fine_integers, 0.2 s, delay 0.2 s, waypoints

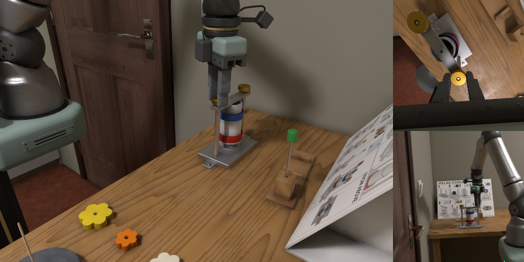R 205 -468 151, 0 0 -100, -48 -88 -1, 27. Camera -245 -762 349, 70 55 -46, 61 -79 0
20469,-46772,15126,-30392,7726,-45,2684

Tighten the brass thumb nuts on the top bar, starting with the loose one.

20537,-46763,15156,-29947,9307,-50,3442
